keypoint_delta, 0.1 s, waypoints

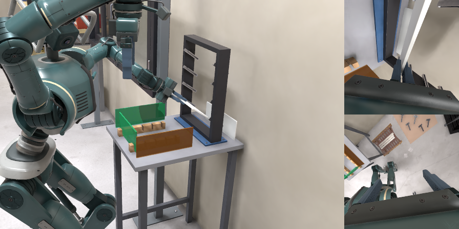R -97 245 846, 0 100 0, 5 0 -100, 110. L 74 597 1527, 84 54 6, 51 -83 24, 6. Base. Camera 765, 2 40 92, 100 -4 0

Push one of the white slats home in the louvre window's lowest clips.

R500500499 L522514510495508498501498501 B499500501
